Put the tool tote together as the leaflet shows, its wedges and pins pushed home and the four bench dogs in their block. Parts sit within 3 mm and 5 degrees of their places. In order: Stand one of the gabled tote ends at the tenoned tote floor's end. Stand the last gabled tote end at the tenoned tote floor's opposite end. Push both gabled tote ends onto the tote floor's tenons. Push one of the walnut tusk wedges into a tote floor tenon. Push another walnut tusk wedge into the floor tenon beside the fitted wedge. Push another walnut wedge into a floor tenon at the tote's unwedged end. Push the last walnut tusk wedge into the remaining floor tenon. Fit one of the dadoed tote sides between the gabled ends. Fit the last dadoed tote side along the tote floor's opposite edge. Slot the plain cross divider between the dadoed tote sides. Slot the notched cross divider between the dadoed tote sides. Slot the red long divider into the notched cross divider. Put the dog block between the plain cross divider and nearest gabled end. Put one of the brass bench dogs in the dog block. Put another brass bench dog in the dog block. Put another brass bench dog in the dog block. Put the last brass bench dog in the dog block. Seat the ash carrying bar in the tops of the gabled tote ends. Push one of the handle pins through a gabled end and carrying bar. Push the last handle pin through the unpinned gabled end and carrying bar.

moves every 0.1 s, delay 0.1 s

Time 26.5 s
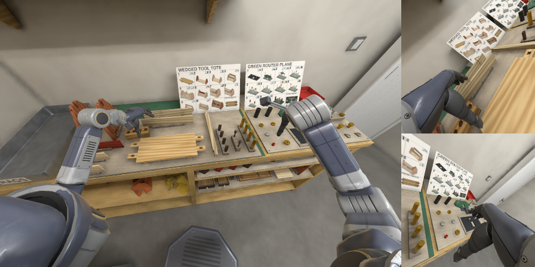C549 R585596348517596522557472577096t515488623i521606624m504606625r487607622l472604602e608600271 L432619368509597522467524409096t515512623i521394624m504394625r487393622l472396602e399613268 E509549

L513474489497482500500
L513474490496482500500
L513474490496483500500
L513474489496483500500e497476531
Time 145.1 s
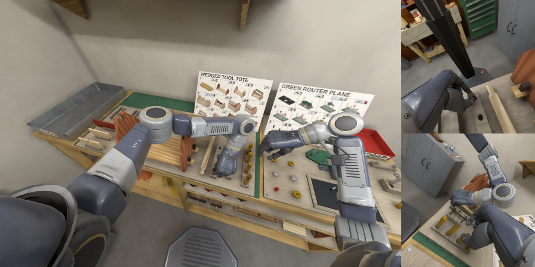C549 R563615320483598503403482519011t515529624i515566625m507543574r490540566l479539559e604614256 L516641317474596513518491598000t515464624i516444626m506456571r490460563l479461556e466575322 E509549

Lm500500497r500500497l501499498
Lm500500497r500499497l500500498
L499497499
L499487499t501491497i501509496m500500497r500499497l500500498e500490502
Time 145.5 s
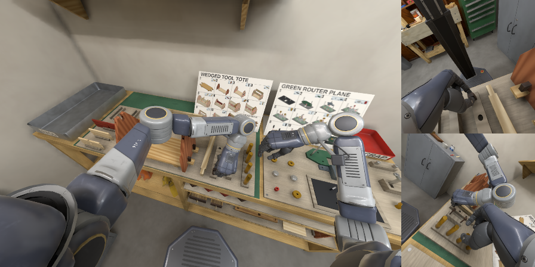C549 R563615320483598503403482519011t515529624i515566625m507543574r490540566l479539559e604614256 L516641317474596513518491598000t515464624i516444625m507456567r490460560l479460554e466575322 E509549

L498476499i501509497m500500497l500499498
L498472499501500500500t501492498i501508498r500499498
L499476499m500499498e498484501
L499486499t501493498r499498499e502487501
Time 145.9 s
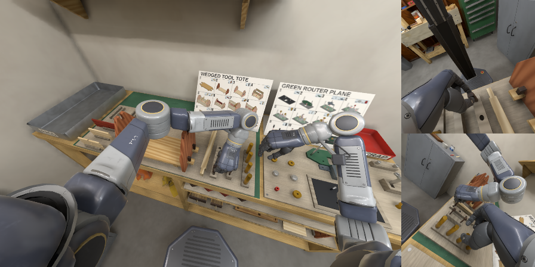C549 R563614320483598503403482519011t515529624i515566625m507543574r490540566l479539559e604613256 L516632317474596514518491598000t515464624i516444626m507456564r490459557l478459551e465570323 E509549

hold
Li501508497r500499500
hold
hold
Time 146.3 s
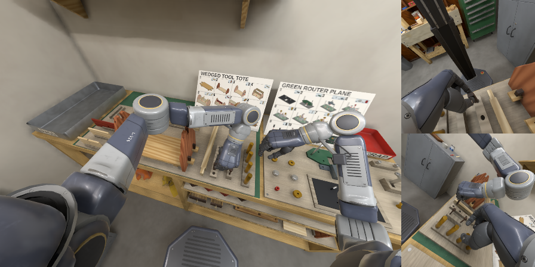C549 R563614320483598503403482519011t515529624i515566625m507543574r490540566l479539559e604613256 L516628317474596514519491598000t515464624i516444626m507455563r490457556l478459551e465566323 E509549

Li501507497m500500501
L498500499t500493498r500500501l500500501
hold
hold
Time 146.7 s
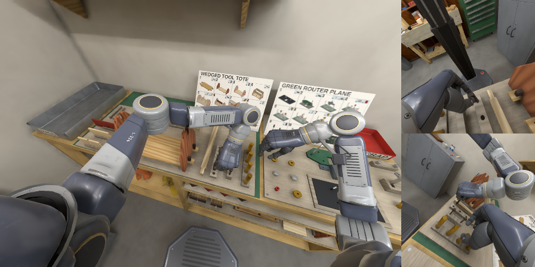C549 R563614320483598503403482519011t515529624i515566625m507543574r490540566l479539559e604613256 L516628317474596514518491598000t515464624i516444625m507455564r490457557l478459551e465566323 E509549

L499500499
hold
hold
L496492501504498498500
L493483503508496496500
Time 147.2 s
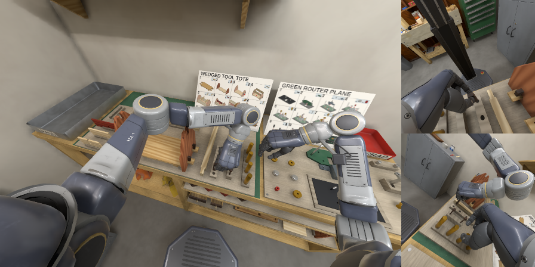C549 R563614320483598503403482519011t515529624i515566625m507543574r490540566l479539559e604613256 L516628317474596514518491598000t515464624i516444625m507455564r490457557l478459552e465566323 E509549

L489474505512493495500
L488469506515491494500
L487467507516489492500e469473501
L486466508514487492500e466471498
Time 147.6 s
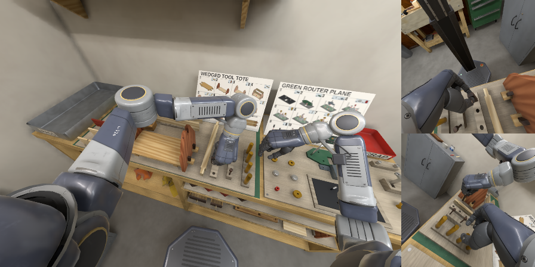C549 R563614320483598503403482519011t515529624i515566625m507543574r490540566l479539559e604613256 L513618320479594528508473596000t515464624i516444625m507455564r490457557l478459552e455558324 E509549

L485468510510484492500
L485471511506482491500
L486472512503482490500
L486474512501482490500
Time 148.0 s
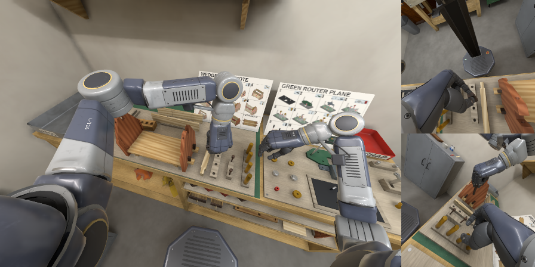C549 R563615320483598503403482519011t515529624i515566625m507543574r490540566l479539559e604613256 L507604325483590539481458589000t515464624i516444625m507455564r490457557l478459552e440549323 E509549

L485475511501481491500e469492491
L485475511501481491500e471492490
L486474511501481490500e471495489
L485475511501481490500e473495488
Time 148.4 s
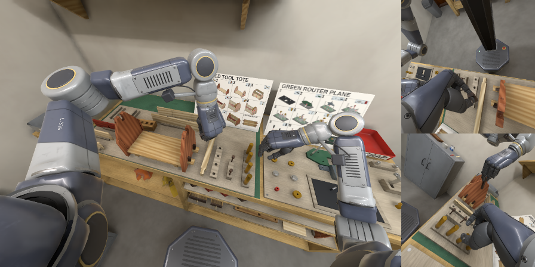C549 R563615320483598503403482519011t515529624i515566625m507543574r490540566l479539559e604614256 L501593331485592536451461578000t515464624i516444625m507455564r490457557l478459552e426546319 E509549

L484477511501481491500e472495486
L481479511500481491500
L476484511499481491500
L471489511498481491500e469521485
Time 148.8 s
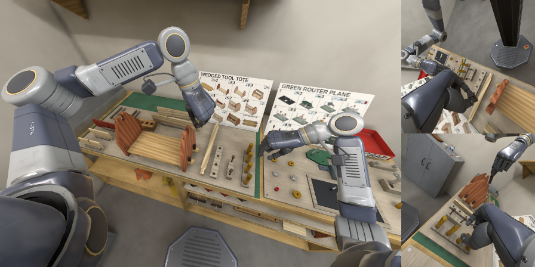C549 R563615320483598503403482519011t515529624i515566625m507543574r490540566l479539559e604614256 L495583336489594533426470560000t515464624i516444625m507455564r490457557l478459552e413544313 E509549

L466494511497481491500
L462498511497481492500
L461499511497481492500
L461499511496481492500e472514473
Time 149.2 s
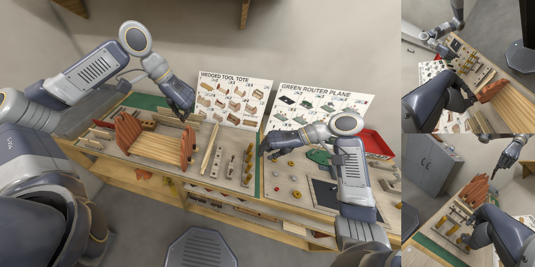C549 R563615320483598503403482519011t515529624i515566625m507543574r490540566l479539559e604614255 L481580341493596527408483536000t515464624i516444625m507455564r490457557l478459552e399553304 E509549

L461499511496481492500e476510473
L462499511496481492500e479512474
L462499511497481492500e482513475
L461499511497481492500e484512475
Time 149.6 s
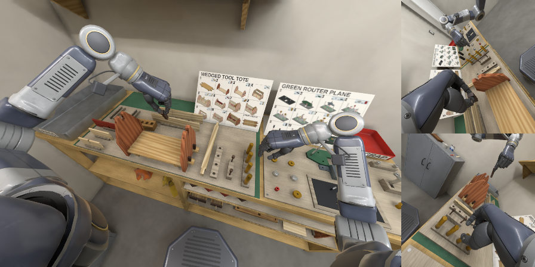C549 R563615320483598503403482519011t515529624i515566625m507543574r490540566l479539559e604614256 L464580346499598519400497508000t515464624i516444625m507455564r490457557l478459552e388559292 E509549

L461499510496481492500e487511477
L462499510496481492500e489509478
L462499510497481492500e490507478
L461499511497481492500
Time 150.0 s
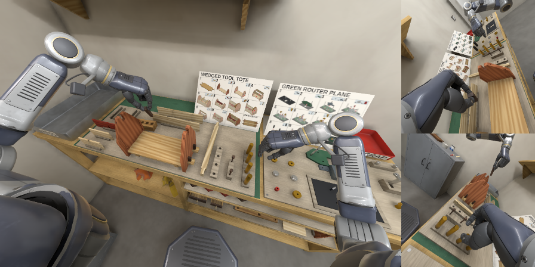C549 R563615320483598503403482519011t515529624i515566625m507543574r490540566l479539559e604614256 L447580351506599514403509479000t515464624i516444625m507455564r490457557l478459552e382564281 E509549

L461499510496481492500
L462498510496481492500
L462499510497481492500e495504484
L462499511497480492500e496501487
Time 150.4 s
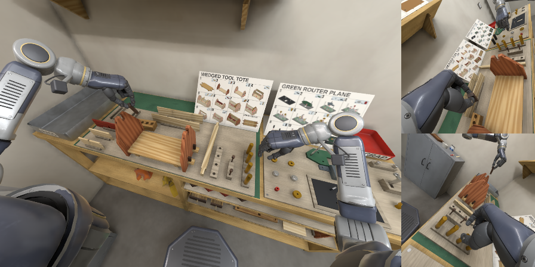C549 R563615320483598503403482519011t515529624i515566625m507543574r490540566l479539559e604614256 L430580356515598512415519451000t515464624i516444625m507455564r490457557l478459552e379568273 E509549

L462499510496480492500e497501489
L462499510496481492500e498502491
L462500509497481492500e498502492
L463502508497481492500e498503490
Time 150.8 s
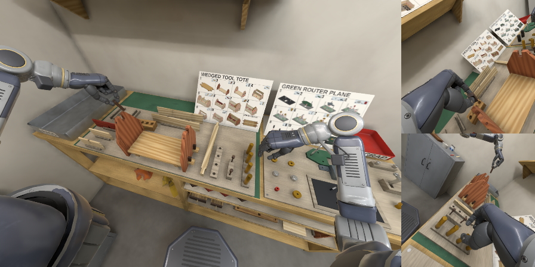C549 R563615320483598503403482519011t515529624i515566625m507543574r490540566l479539559e604614256 L413580361524596512436525427000t515464624i516444625m507455564r490457557l478459552e378568267 E509549

L466513502498482491500e498511486
L470526496500483491500
L476540488502485491500
L483551481503487492500e508545464
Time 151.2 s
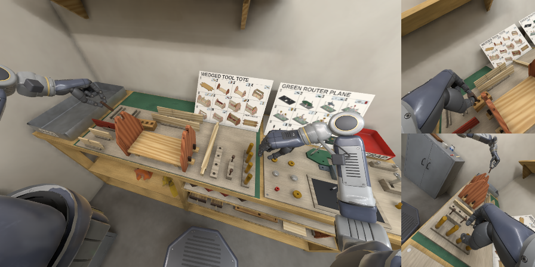C549 R563615320483598503403482519011t515529624i515566625m507543574r490540566l479539559e604613256 L398586362533593517463530412000t515464624i516444625m507455564r490457557l478459552e377574260 E509549

L489556480503489493500e513545465
L493557483502491494500e517542471
L499555490499494497500e515532485
L503550496496498500500e511521496
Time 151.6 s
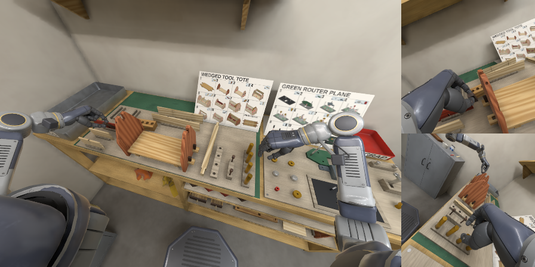C549 R563615320483598503403482519011t515529624i515566625m507543574r490540566l479539559e605614256 L392610356540587527482536409000t515464624i516444625m507455564r490457557l478459552e382594246 E509549

L504539499496500501500e507513502
L504526500e505508503
L502513499499500501500e502504502
hold
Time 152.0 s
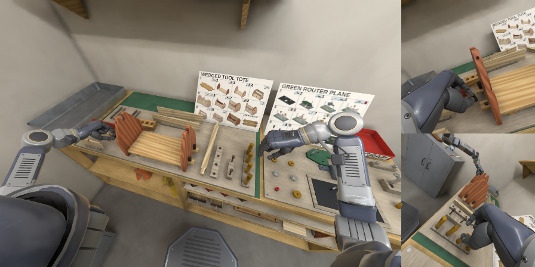C549 R563615320483598503403482519011t515529624i515566625m507543574r490540566l479539559e604614256 L394628355540588524484533407000t515464624i516444625m507455564r490457557l478459552e386601245 E509549

hold
hold
hold
hold
L502498499
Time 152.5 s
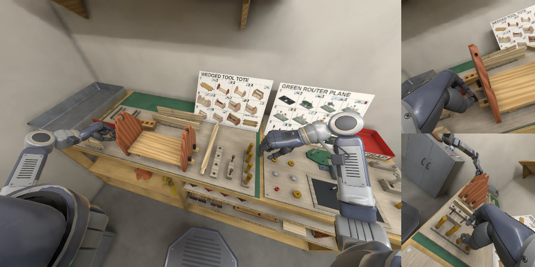C549 R563615320483598503403482519011t515529624i515566625m507543574r490540566l479539559e604613256 L394628355539589523484532407000t515464624i516444625m507455564r490457557l478459552e386601245 E509549

hold
hold
L501499499
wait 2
L506501497499500500500
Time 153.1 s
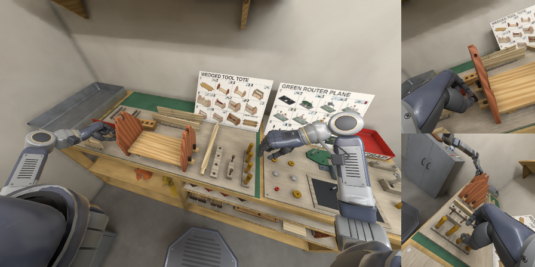C549 R563615320483598503403482519011t515529624i515566625m507543574r490540566l479539559e604613256 L394628355539589523484532407000t515464624i516444625m507455564r490457557l478459552e386601245 E509549

L511503496498501500500
L513505496
L513505496499501501500
L509504496
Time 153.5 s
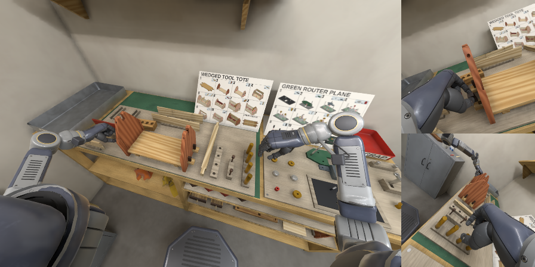C549 R563615320483598503403482519011t515529624i515566625m507543574r490540566l479539559e604613256 L398630354539589521483530406000t515464624i516444625m507455564r490457557l478459552e387602244 E509549

L505503497499500500500
L502504498
L500504498
hold
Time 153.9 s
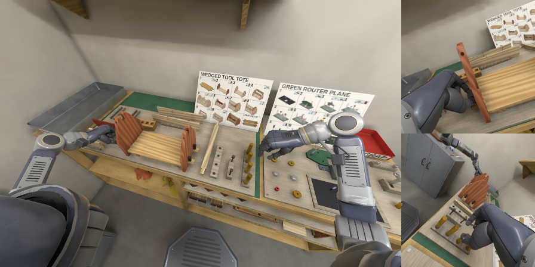C549 R563615320483598503403482519011t515529624i515566625m507543574r490540566l479539559e604613256 L400632353539590520483529406000t515464624i516444625m507455564r490457557l478459552e387603243 E509549

L500500497
L500499496
L500499497t502493498i501507498
L500499500496500501500
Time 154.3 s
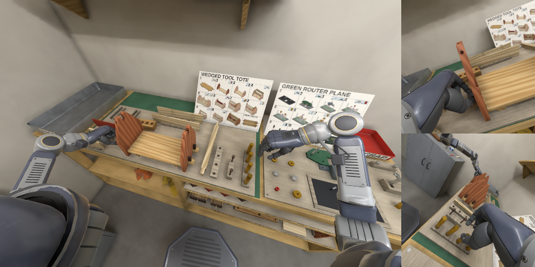C549 R563615320483598503403482519011t515529624i515566625m507543574r490540566l479539559e604613256 L400632352539590520483529406000t515464624i516444625m507455564r490457557l478459552e388603243 E509549

L501498503492501503500e488482512
L502498505491501503500
L502498505491500503500
L503498505490500503500
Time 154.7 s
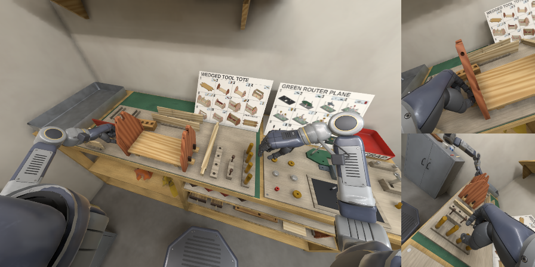C549 R563615320483598503403482519011t515529624i515566625m507543574r490540566l479539559e604613256 L400632354536593510481517403000t515465624i516444625m507455564r490457557l478459552e384598247 E509549

L502498504490501503500
L502499505491501503500
L502499505491500503500
L502499504492500503500e496484517
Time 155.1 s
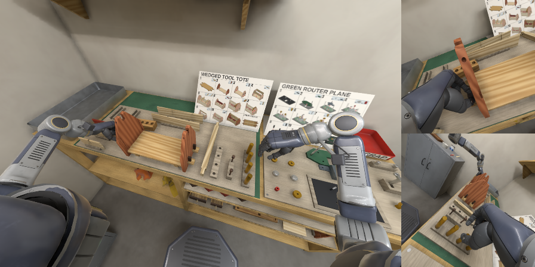C549 R563615320483598503403482519011t515529624i515566625m507543574r490540566l479539559e604613256 L401632356532595495480502402000t515465624i516444625m507455564r490457557l478459552e381590255 E509549

L502500502494500502500e497487513
L502502501
L501504500
L500503500
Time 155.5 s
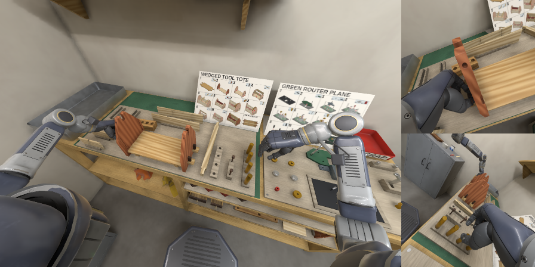C549 R563615320483598503403482519011t515529624i515566625m507543574r490540566l479539559e604613256 L401633357530595488480494402000t515465624i516444625m507455564r490457557l478459552e380585260 E509549

hold
hold
hold
L502502499499500500500t501489497i502511496
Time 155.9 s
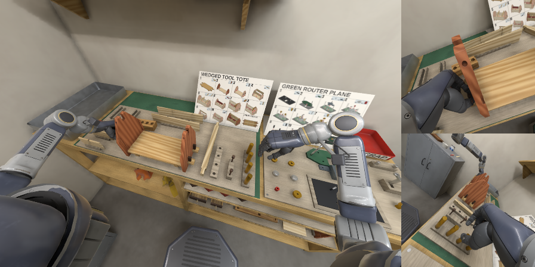C549 R563615320483598503403482519011t515529624i515566625m507543574r490540566l479539559e604613256 L401634357530595489480495402000t515465624i516444625m507455564r490457557l478459552e380586260 E509549

L502506499t502485495i503515494
L502507499m500500499r500500499l501500499
L502506499499500501500i502515494
L502504499t502485495
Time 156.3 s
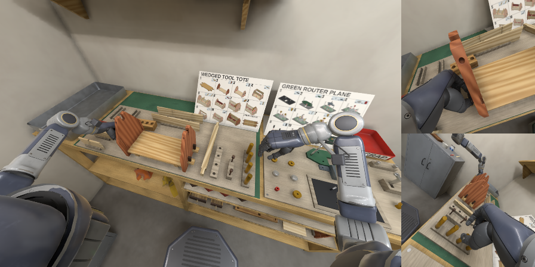C549 R563615320483598503403482519011t515529624i515566625m507543574r490540566l479539559e604613256 L402636357530595487480493402000t516464624i517444625m507455564r490457557l478459552e380587261 E509549

hold
hold
hold
L500501499t502477491i504522490
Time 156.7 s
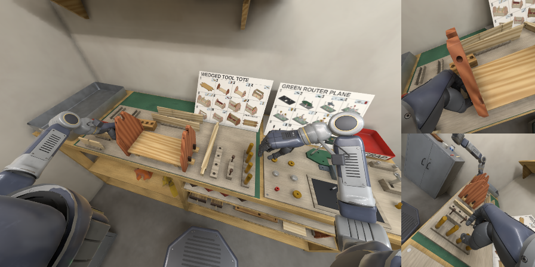C549 R563615320483598503403482519011t515529624i515566625m507543574r490540566l479539559e604613256 L402637357529595487480493402000t516464624i516444625m507455563r490457556l479459551e380587261 E509549

L500503499t503473488i505526487
L501504499
L501504499i504527487
hold
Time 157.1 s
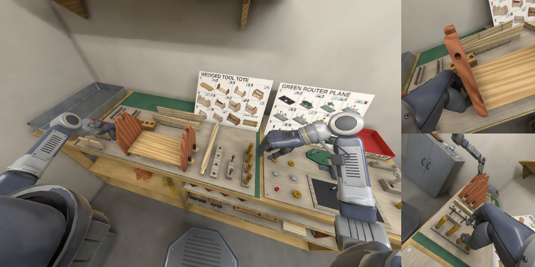C549 R563615320483598503403482519011t515529624i515566625m507543574r490540566l479539559e604613256 L402639357529595487480493402000t515463624i517444625m507455563r490457556l479459551e381588261 E509549

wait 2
Lt502480492i503521490
Lt501493498i501507498
Lt500501500i500499500
Lt500502500i501498500
Lt500503500i500497500
Lt500504500i500496500
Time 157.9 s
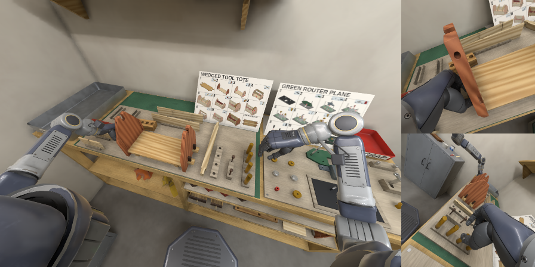C549 R563615320483598503403482519011t515529624i515566625m507543574r490540566l479539559e604613256 L402639357529595487480492402001t516465624i517442626m507455563r490457556l479459551e381588261 E509549

Lt500507500i499492500m500502503r500501502l500501501
Lt500505500i499494500m500501503r500502506l500502505
Li499496499m500502508r500502506l500501504
Li499499499m500501507r500501503l500501503
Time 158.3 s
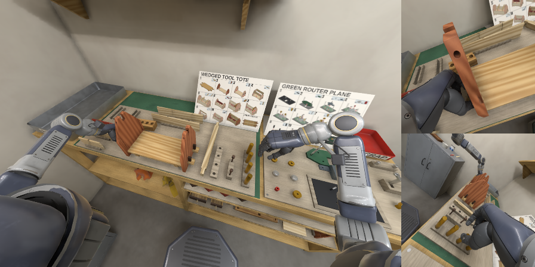C549 R563615320483598503403482519011t515529624i515566625m507543574r490540566l479539559e604613256 L402639357529595487480492402010t515471624i516435626m507456565r490458559l479460553e381588261 E509549

R501500499500501500500 L500497499i499500500m500502504r500500502l500500502
R504499501501505499500e505496496 L497489500m500500502r500500502
R508497504501509497500e511492492 L494478501m499499502r500501503l500500502
R512496507501514496500e510493492 L491467503502502499500m499499502r500500502
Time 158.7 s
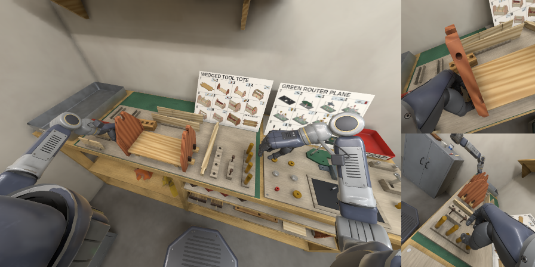C549 R564615320483599504404483522011t515529624i515566625m507543574r490540566l479539559e605613255 L401637357529595487480492402011t515472624i515434626m507458571r490459563l478460557e381587261 E509549

R514496509502517496500e505497493 L488458505503504499500r500500502l500500502
R514496510502517496500 L487455507505506499500m500499501
R514495510502517496500 L487454508506507498500l501500501e498482512
R515495510502518496500 L488456508506507498500e499482512
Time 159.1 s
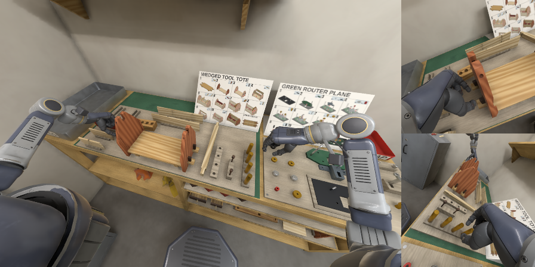C549 R570613325491599509411488543011t515529624i515566625m507543574r490540566l479539559e608611252 L396621360530595490475497403011t515472624i515434626m506457573r490460566l478461559e379581264 E509549

R515495510502518495500 L488459507506506499500e499481513
R514496510502518495500 L491468505504505499500
R514496510502518496500 L494478503503504499500
R514496510502518496500 L498489501
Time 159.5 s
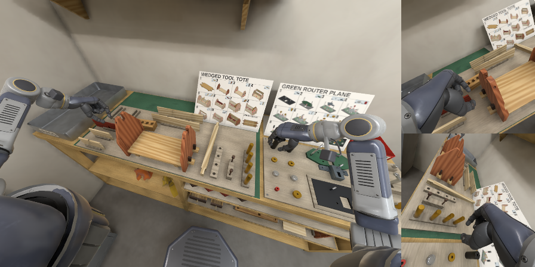C549 R576611330501599513425492566011t515529624i515566625m507543574r490540566l479539559e609610251 L391604364531595494466506406011t515472624i515434626m506456574r491460566l479461559e379573269 E509549

R514496510502518495500 L500496500
R514495511502517495500
R515495511502517495500
R515496510501518495500
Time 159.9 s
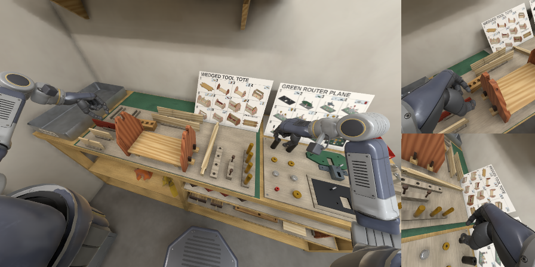C549 R583609335511598514445495583011t515529624i515566625m507543574r490540566l479539559e610609252 L391601364532595495464507407011t515472624i515434626m506456574r491460566l479461559e379572270 E509549

R514496510502518496500
R514496511502518496500e504492508
R514496511502518495500
R514495511502518495500
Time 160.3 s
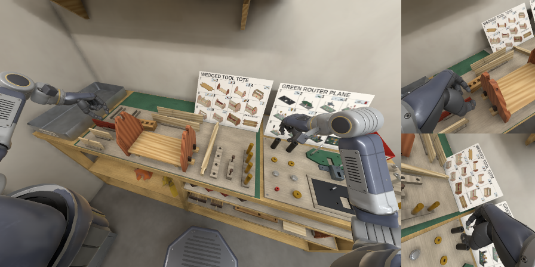C549 R589608340521597511469496595011t515529624i515566625m507543574r490540566l479539559e611607255 L391601364532595495464507407011t515472624i515434626m506456574r491460566l479461559e379572270 E509549

R514496511502517495500
R515496511502517495500
R514496510501517496500
R511496508501514496500
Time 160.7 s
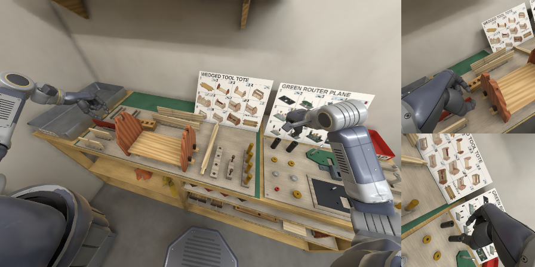C549 R596606346530595507495494600011t515529624i515566625m507543574r490540566l479539559e611603260 L391601364532595495464507407011t515472624i515434626m506456574r491460566l479461559e379572270 E509549

R508497505501509497500
R505498502501505498500
hold
hold
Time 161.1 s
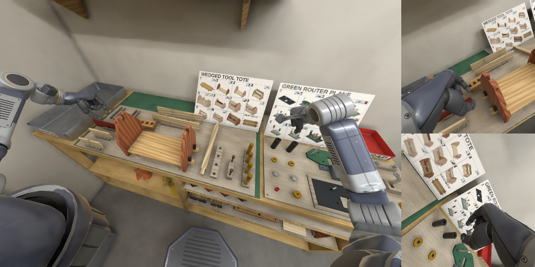C549 R600605348535594503511493599011t515529624i515566625m507543574r490540566l479539559e611601264 L391601364532595495464507407011t515472624i515434626m506456574r491460566l479461559e379572270 E509549

hold
hold
R500501498
hold
hold
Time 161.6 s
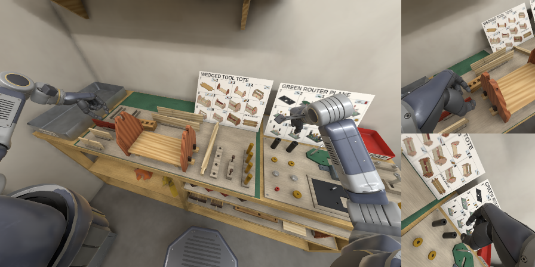C549 R599605348535594503511493599011t515529624i515566625m507543574r490540566l479539559e611601264 L391601364532595495464507407011t515472624i515434626m506456574r491460566l479461559e379572270 E509549

R501500499
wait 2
Lt500501500i500498500m500500501
Lt499509502i500488502m499499511
Lt499524502i501475502m499487534
Lt500534500i504468500m498457548
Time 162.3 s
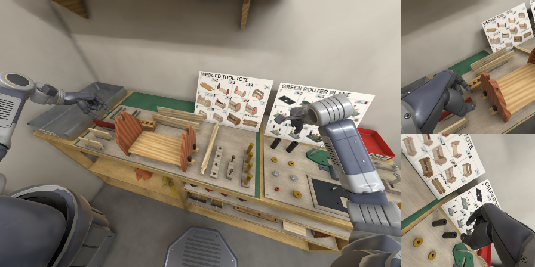C549 R600605348535594503511493599011t515529624i515566625m507543574r490540566l479539559e611601264 L391601364532595495464507407020t515477625i515427627m506457581r491460566l479461559e379572270 E509549

Lt501531497i508473497m500443538
Li506484497m501457517
Li504493498m502474502
Lt500503499m501489499
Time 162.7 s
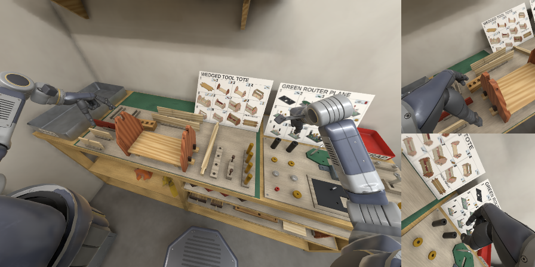C549 R600605348535594503511493599011t515529624i515566625m507543574r490540566l479539559e611601264 L391601364532595495464507407096t515511624i523395625m505402626r491460566l479461559e379572270 E509549

hold
Lt500494501i501502500m500502499
L506492502501499502500t500485501i501510500m500512500
L514483506502498505500t500484501i500510500m500513500
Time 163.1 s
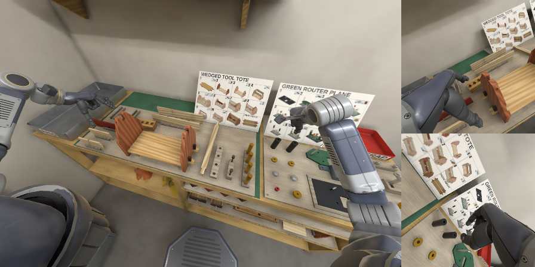C549 R600605348535594503511493599011t515529624i515566625m507543574r490540566l479539559e611601264 L391601364531595495464507407096t515509624i523400626m506396625r491460566l479461559e379572270 E509549

L523474510503498508500t500487500i500507499m500513500
L530468514503497509500t499487500i500508499m500512500e501476509
L537471517503496509500t499486500i500510500m500512500e502474512
L543481518503497509500t500486500i500511500m500512500e505477515
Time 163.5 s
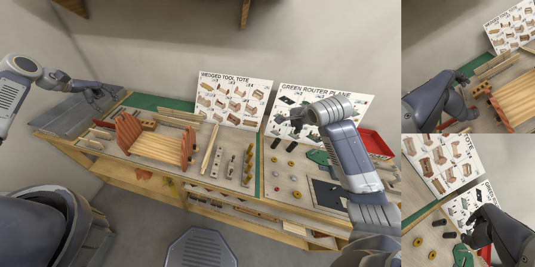C549 R600605348535594503511493599011t515529624i515566625m507543574r490540566l479539559e611602264 L401590370520598500468506406062t515490624i524412625m506413625r491460566l479461559e379566272 E509549

L547491519503498508500t500489500i500512500m500512500e508482520
L548496520503498506500t500491500i500512500m500512500e511486525
L548500520502498505500t500493500i500512500m500510500e514488528
L548501520502498505500t501497499i500503499m500502499e516487528
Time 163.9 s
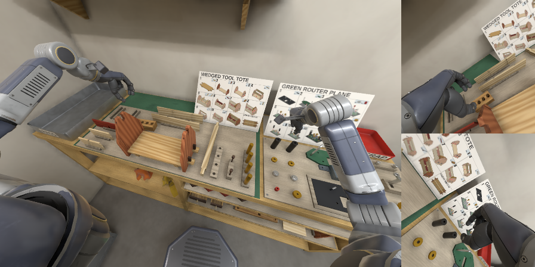C549 R600605348535594503511493599011t515529624i515566625m507543574r490540566l479539559e611602264 L420586380509600504470506405034t515476624i524427626m506428625r491460566l479461559e382557280 E509549

L546508519502498505500t500501500i500502500m500501500e518491529
L544516518502498504500t500497499i500503499m500502499e519496528
L539526516502499502500t501486497i499509499m500508499r500500498l500500498e518504526
R500499499 L534533514t500500501i500501500m500500501r499500500l500500501e518511525
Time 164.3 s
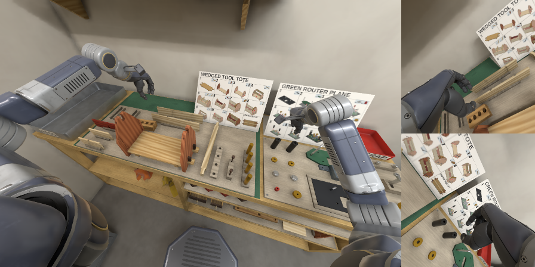C549 R599605348535594503511493599011t515529624i515566625m507543574r490540566l479539559e610601264 L440592389502600506472507404026t515473624i524432625m506432624r491460566l479461559e389552293 E509549

L531537513t500497500i500502500m500501500l500500501e517515522
L530538513t499506502i501498501m500498501r500500501e519516522
L529539512
L527540511
